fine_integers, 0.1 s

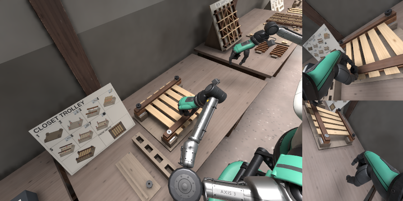R 508 -348 219, 1 -1 -100, 82 58 0, 24, tips 15 20 124, 15 74 125, 7 44 74, -10 41 66, -21 39 60. L 521 113 162, 0 0 -100, -97 -25 0, 14, tips 15 -26 124, 16 -65 125, 7 -45 62, -10 -42 56, -22 -42 50. Base. Camera 277 510 758, 54 -41 -73, -69 -72 -10
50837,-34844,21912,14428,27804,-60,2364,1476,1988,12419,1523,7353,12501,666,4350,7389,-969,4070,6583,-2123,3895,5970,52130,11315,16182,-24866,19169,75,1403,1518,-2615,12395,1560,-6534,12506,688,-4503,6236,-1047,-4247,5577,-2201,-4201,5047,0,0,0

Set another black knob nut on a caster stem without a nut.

50806,-34849,21855,14431,27813,-50,2403,1454,1928,12425,1505,7359,12492,666,4352,7401,-971,4075,6586,-2104,3886,5971,52322,5045,16318,-24614,19574,40,0,1717,-4015,12095,1692,-5265,12154,690,-4455,6259,-1069,-4269,5553,-2146,-4157,5099,-10,4,-1
